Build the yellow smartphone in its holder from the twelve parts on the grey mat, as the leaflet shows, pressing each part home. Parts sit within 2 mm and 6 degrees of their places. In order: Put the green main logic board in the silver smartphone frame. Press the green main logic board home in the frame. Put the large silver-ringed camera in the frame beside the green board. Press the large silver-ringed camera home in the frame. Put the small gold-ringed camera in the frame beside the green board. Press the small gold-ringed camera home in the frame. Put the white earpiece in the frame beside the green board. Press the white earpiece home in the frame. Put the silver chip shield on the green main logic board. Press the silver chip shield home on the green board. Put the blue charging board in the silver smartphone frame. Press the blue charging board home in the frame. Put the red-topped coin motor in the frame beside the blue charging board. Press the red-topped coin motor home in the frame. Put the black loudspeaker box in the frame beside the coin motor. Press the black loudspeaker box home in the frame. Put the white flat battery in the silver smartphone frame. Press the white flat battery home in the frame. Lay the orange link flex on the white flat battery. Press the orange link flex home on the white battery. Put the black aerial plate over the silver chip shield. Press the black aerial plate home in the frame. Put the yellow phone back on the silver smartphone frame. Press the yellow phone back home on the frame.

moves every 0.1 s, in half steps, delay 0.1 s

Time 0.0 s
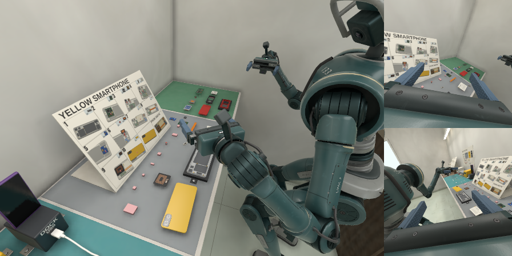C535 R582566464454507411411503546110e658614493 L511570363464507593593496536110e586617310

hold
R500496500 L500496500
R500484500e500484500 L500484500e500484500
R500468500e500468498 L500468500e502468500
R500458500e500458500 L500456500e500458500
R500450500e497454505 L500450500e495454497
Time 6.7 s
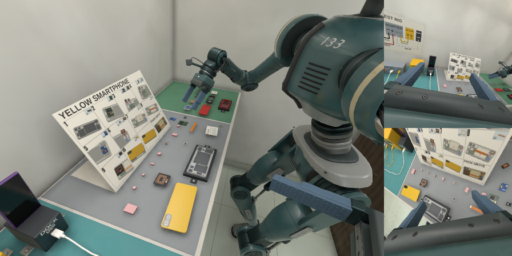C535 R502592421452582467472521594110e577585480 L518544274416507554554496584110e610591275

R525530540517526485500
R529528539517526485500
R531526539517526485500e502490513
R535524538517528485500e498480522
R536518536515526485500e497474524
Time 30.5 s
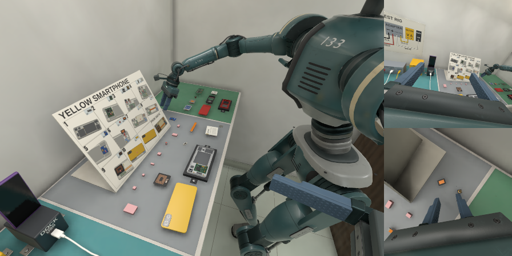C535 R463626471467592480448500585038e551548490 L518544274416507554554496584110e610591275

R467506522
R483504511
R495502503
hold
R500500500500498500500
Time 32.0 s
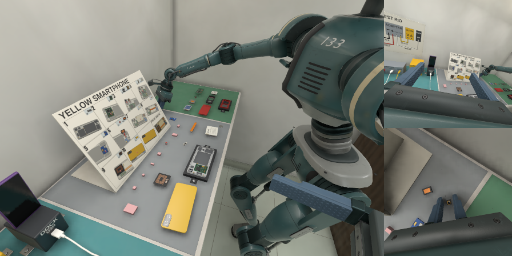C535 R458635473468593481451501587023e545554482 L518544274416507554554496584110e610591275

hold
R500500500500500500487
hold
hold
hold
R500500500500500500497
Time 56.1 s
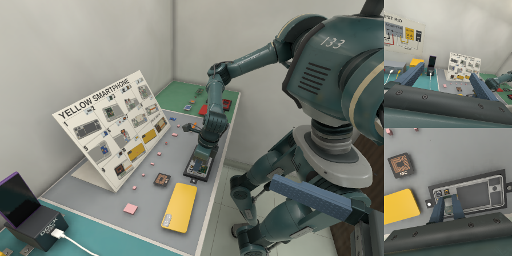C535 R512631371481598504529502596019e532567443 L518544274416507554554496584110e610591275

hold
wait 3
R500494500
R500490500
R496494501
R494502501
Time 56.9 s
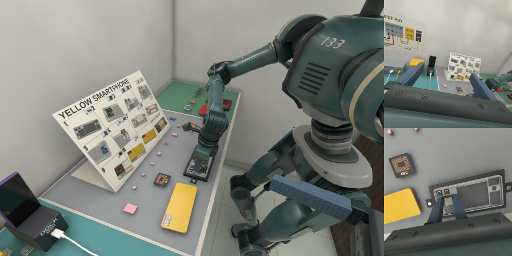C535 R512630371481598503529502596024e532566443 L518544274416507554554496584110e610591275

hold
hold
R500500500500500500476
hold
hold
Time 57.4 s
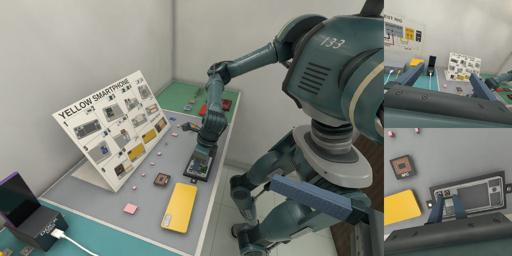C535 R511630371481598504529502596017e532566443 L518544274416507554554496584110e610591275

hold
hold
hold
hold
R502506502
R504514503
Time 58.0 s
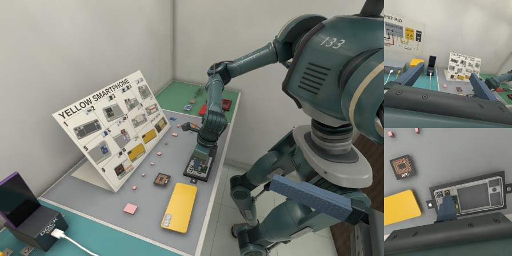C535 R511630371481598504529502596000e532566443 L518544274416507554554496584110e610591275

R503518505
R503520505
R503522505
R503520505
R501512504
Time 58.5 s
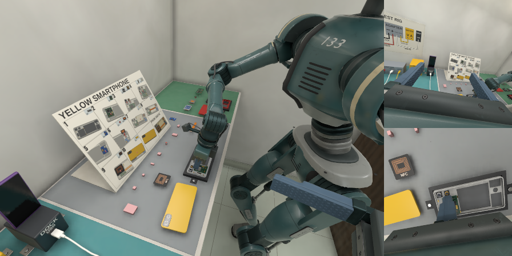C535 R512631371480598503529503596000e532567443 L519544274416507554554496584110e610591275

R502504502
R500502502
hold
hold
hold
R498488512
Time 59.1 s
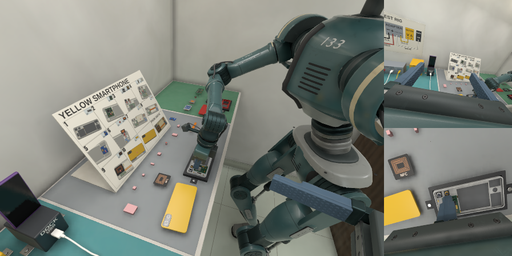C535 R512631371481598503529502596000e532567443 L518544274416507554554496584110e610591275

R492476529
R484474558502500502500
R479484583501500504538
R476490597501502504500
R477496601501502504500
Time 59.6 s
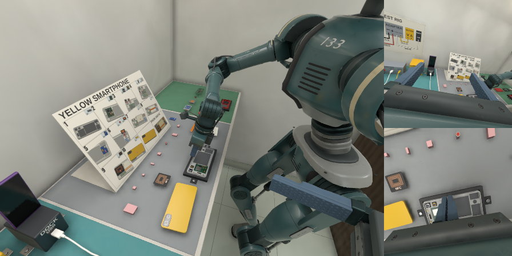C535 R507626388479598505529502596011e534562459 L518544274416507554554496584110e610591275

R479498604501500504500
R480498600501500504500
R480498600503502505500e535470570
R479498602
R477498601501500504500
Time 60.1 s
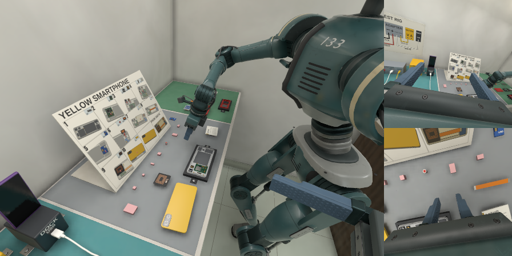C535 R501626417475597506530502595038e544555481 L518544274416507554554496584110e610591275

R475500601501500504500
R473502601501502504500
R469502600501502504500
R462502596503500505500
R457502591503500505500e520482520
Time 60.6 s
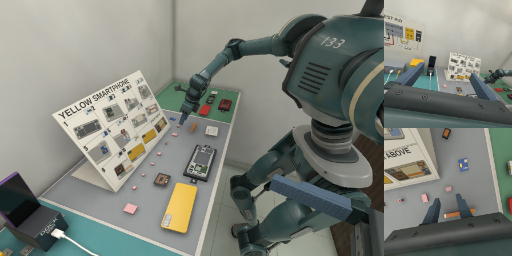C535 R492626444470595508530502595038e556549494 L518544274416507554554496584110e610591275

R449502579501502504500e510484512
R446504566501502504500e498492502
R453504541501500504500
R465504521
R482502509
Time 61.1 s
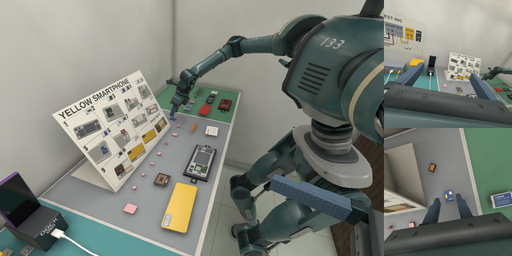C535 R480627459467594509530502595038e556548494 L518544274416507554554496584110e610591275

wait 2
R500500500
hold
R498508500500502500496
R498522498502502500500
R500528498
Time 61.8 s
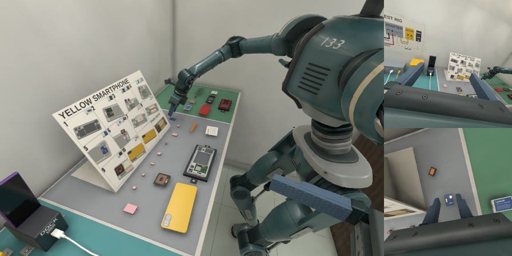C535 R479629460467594509531501595034e555549493 L518544274416507554554496584110e610591275

R500528500
R500522500
R500514500
R500508498
R500504500
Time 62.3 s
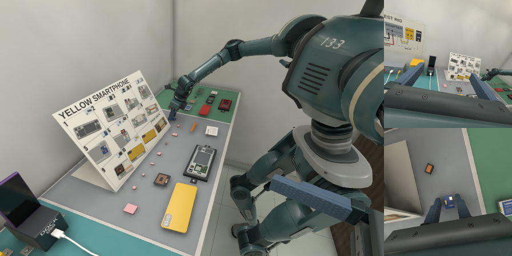C535 R479634459467594510531501595034e554551491 L518544274416507554554496584110e610591275

hold
hold
R500500500500500500486
hold
hold
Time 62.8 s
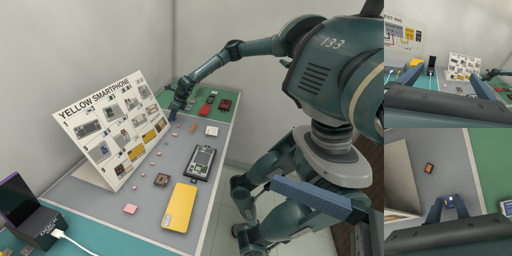C535 R479635459467594510531501595023e554551491 L518544274416507554554496584110e610591275

hold
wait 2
R503480496
R510462490
R533462468
R556474444
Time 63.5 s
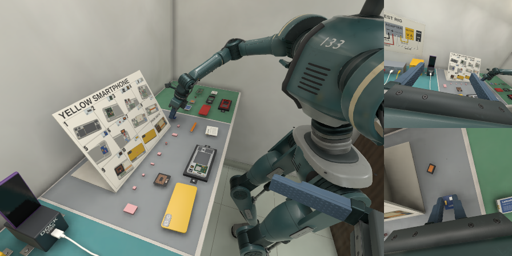C535 R481630458467594510531501595022e556549494 L518544274416507554554496584110e610591275

R566486428500498500500
R563496421
R560500418e485512485
R556500414e476516477
R555500411500498500500e473522470
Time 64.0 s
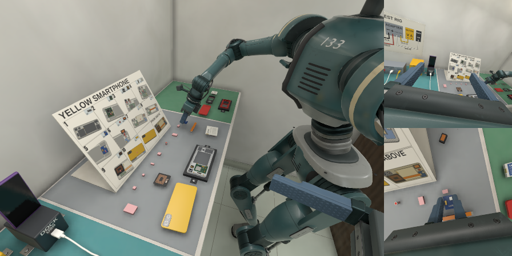C535 R498626437467594510531501595022e554552491 L518544274416507554554496584110e610591275

R555502411e469528461
R550502414
R551502412
R551500412
R552502415500498498500
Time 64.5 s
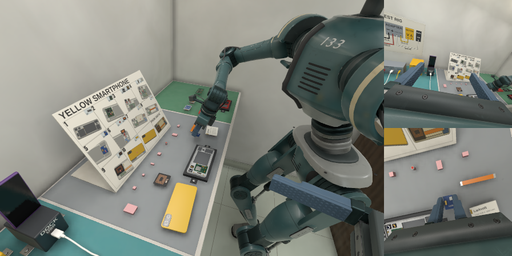C535 R513627412467594509530502595022e545561478 L518544274416507554554496584110e610591275

R546502426
R539504439e478524447
R526510461
R514514480
R506510493
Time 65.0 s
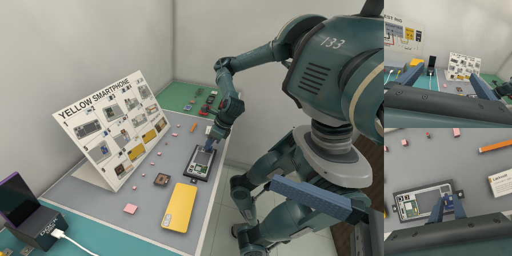C535 R523628396467594509529501596022e541568466 L518544274416507554554496584110e610591275

hold
hold
hold
R500502500500498502500
R500504500
R500506500500500502500
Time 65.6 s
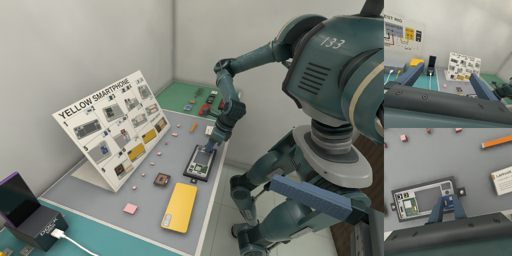C535 R524629396467594508529502596022e541568466 L518544274416507554554496584110e610591275

hold
R500504500
R500502500500500500505
hold
hold
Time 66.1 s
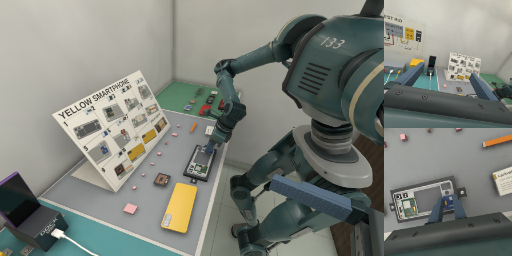C535 R524630396466594508529502596027e541569466 L518544274416507554554496584110e610591275

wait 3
R500498502
R500496500
R502496498500500498500
R505500497
R502502498
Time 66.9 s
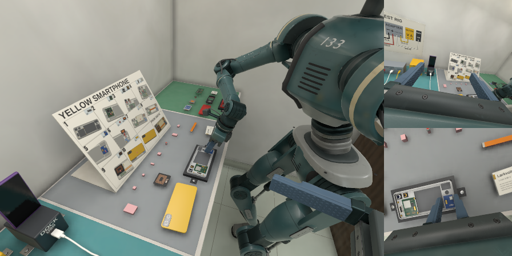C535 R524629396467594508529502596027e541568466 L518544274416507554554496584110e610591275

hold
hold
R500500500498500500473
hold
R500500500500500500500
hold
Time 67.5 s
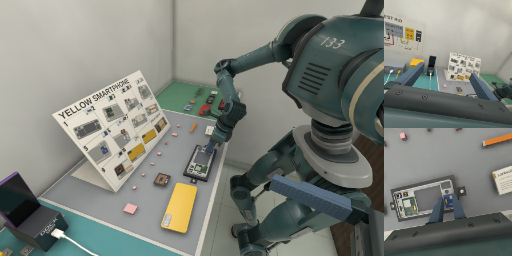C535 R524630395467594508529502596011e542568466 L518544274416507554554496584110e610591275

hold
hold
R500504500
R502510502
R504516503
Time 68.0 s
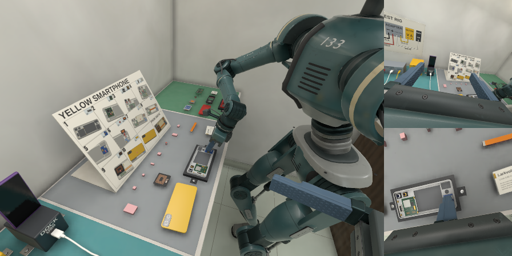C535 R524630395467594508529502596000e542569466 L518544274416507554554496584110e610591275

R503518505
R503524505
R505528505
R505532507
hold
